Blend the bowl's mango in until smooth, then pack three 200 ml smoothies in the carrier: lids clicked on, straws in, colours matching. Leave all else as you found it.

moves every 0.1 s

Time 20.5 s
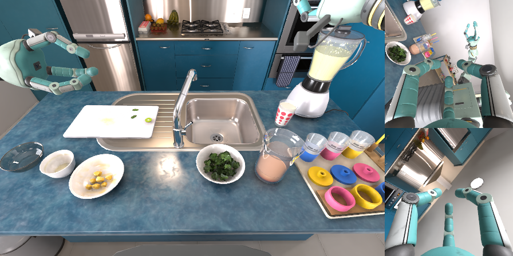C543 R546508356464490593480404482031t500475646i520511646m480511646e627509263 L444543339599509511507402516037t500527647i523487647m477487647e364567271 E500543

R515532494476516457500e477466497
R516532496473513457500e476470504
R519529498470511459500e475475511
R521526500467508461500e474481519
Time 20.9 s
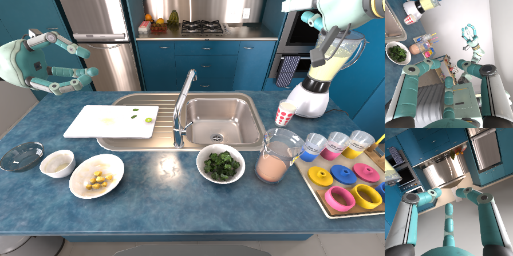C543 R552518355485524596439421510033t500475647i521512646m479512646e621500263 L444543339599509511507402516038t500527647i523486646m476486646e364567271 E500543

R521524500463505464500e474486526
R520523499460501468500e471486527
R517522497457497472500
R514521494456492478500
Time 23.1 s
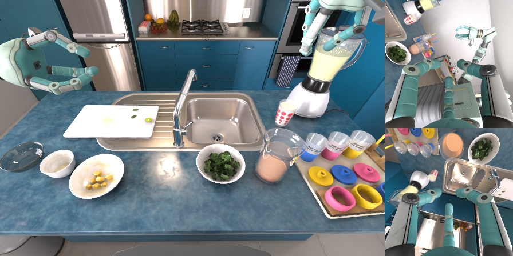C543 R564535352512593535406500533033t500475647i521512646m479512646e603492278 L445543338599509511507402516038t500527647i523486646m476486646e364567271 E500543

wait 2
L501498498500500499500
L501497498499500498500
L501495498498500496500
L500493498496499494500e500500500
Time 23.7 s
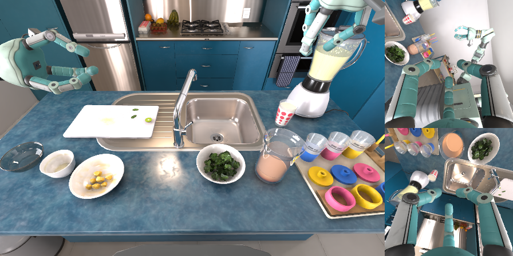C543 R564535352512593535406500533033t500475647i521512646m479512646e603492278 L445542338599507511505402517038t500527647i523486646m476486646e364567271 E500543

L500491498495499492500e499500498
L499489498493499490500e498499496
L498488499492499488500e499502497
L496487500491498486500e499503497
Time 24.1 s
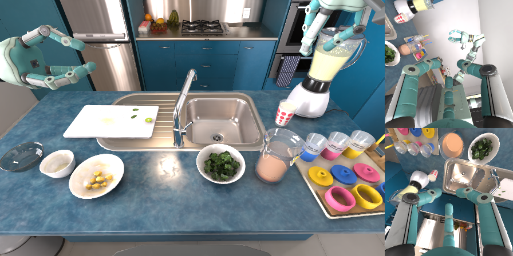C543 R564535352512593535406500533033t500475647i521512646m479512646e603492278 L444539338599497512494403524038t500527647i524486646m476486646e363567269 E500543

L494486502489497484500e498505494
L492485503487497482500e498504494
L490484506485496481500e498504494
L487484509484496480500e498504494
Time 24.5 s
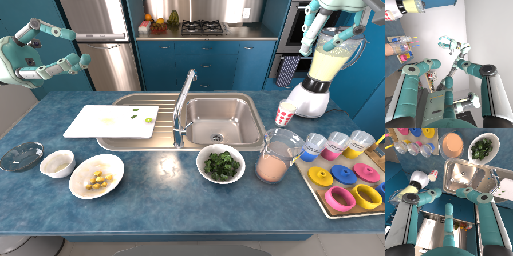C543 R564535352512593535406500533033t500475647i521512646m479512646e603492278 L441535340597481517476410536038t500527647i524486646m476486646e362568266 E500543

L484485512482495478500e497505491
L481488515480494477500e497504491
L477490518477493476500e496502489
L474494521475492476500
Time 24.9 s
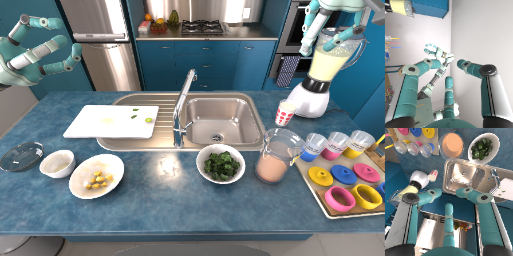C543 R564535352512593535406500533033t500475647i521512646m479512646e603492278 L435531345588463529453428551038t500527647i524486646m476486646e361569263 E500543

L471499524473492476500
L468505527471491475500e497504490
L465511529470491475500e496501488
L463519531468490475500
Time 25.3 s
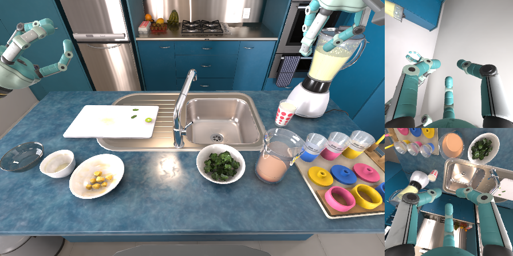C543 R564535352512593535406500533033t500475647i521512646m479512646e603492278 L424532354574453549433460563038t500527647i524486646m476486646e360569259 E500543

L462527531466490475500
L462535530464490475500
L463543527462491476500e496498487
L464551524461491476500
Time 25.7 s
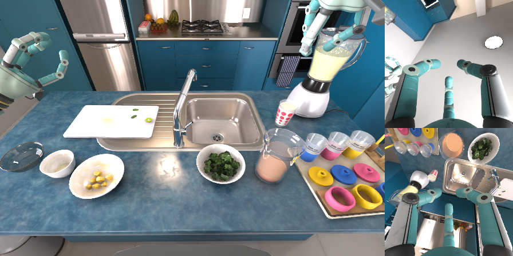C543 R564535352512593535406500533033t500475647i521512646m479512646e603492278 L412543364556459572422504563038t500527647i524486646m476486646e359569254 E500543

L466558519460492477500
L469564514459492477500
L472568508459492477500
L475571502458492479500
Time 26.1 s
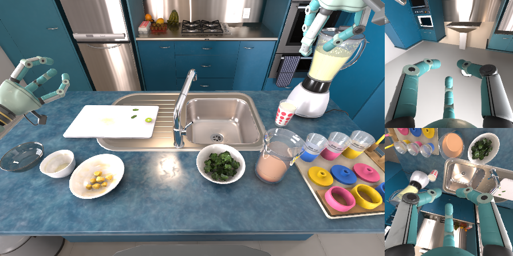C543 R564535352512593535406500533033t500475647i521512646m479512646e603492278 L402561369543478588423542548038t500527647i524486646m476486646e357568250 E500543

L477572495458493481500
L477572488458493485500
L475569480458494489500
L475563474459495493500
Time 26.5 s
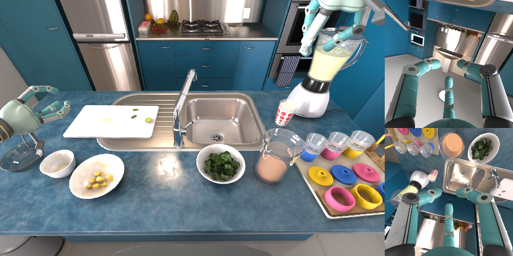C543 R564535352512593535406500533033t500475647i521512646m479512646e603492278 L393587367535516592432572513038t500527647i524486646m476486646e356566245 E500543

L475555467461497496500
L478545463464499497500
L482537459466501497500
L485530457469502497500
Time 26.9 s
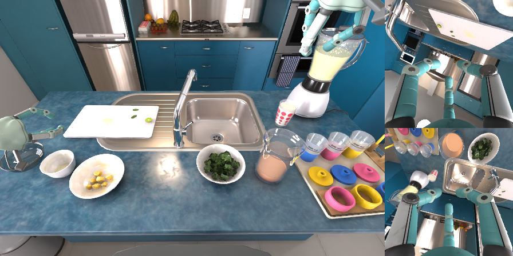C543 R564535352512593535406500533033t500475647i521512646m479512646e603492278 L386602356535548580434574484038t500527647i524486646m476486646e355560240 E500543

L489524455471503497500
L492518455474504497500
L495512456476505496500
L497508458479506496500
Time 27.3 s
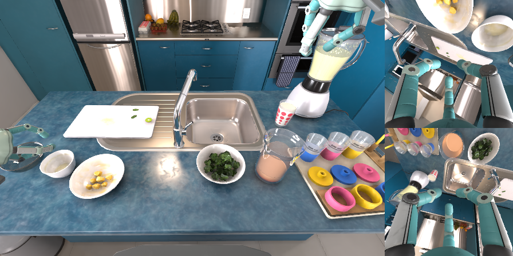C543 R564535352512593535406500533033t500475647i521512646m479512646e603492278 L384609342540567563436569467038t500527647i524486646m476486646e355554237 E500543

L499504460481506495500
L500501463484506495500
L501499467486505495500
L501497471488505496500
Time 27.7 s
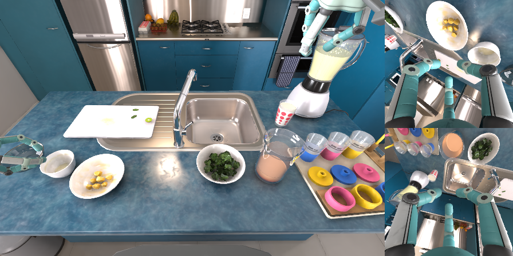C543 R564535352512593535406500533033t500475647i521512646m479512646e603492278 L384610331547574548438566459038t500527647i524486646m476486646e355550234 E500543

L502496474490504497500
L502496478492504497500
L502496483494503498500
L502497487495503498500
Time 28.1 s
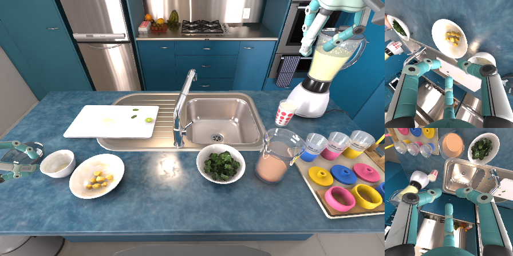C543 R564535352512593535406500533033t500475647i521512646m479512646e603492278 L384610325551576540438565455038t500527647i524486646m476486646e355548232 E500543

hold
L501498495
hold
L501498498
hold
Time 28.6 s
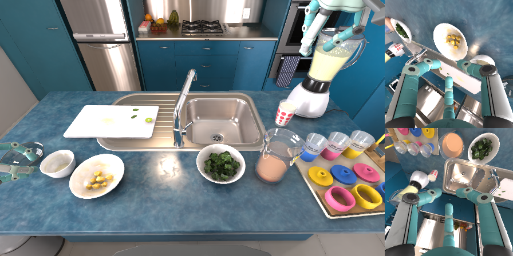C543 R564535352512593535406500533033t500475647i521512646m479512646e603492278 L384610323552577538438564455038t500527647i524486646m476486646e355548232 E500543

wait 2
L501505499
L501513499
L501529498
L501542499
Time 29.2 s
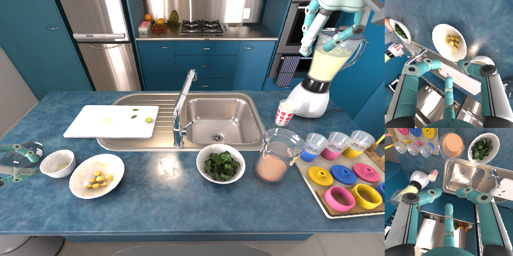C543 R564535352512593535406500533033t500475647i521512646m479512646e603492278 L384612323552577538438564455038t500527647i524486646m476486646e355549233 E500543

L505552501
L509556505
L515556509
L519553511
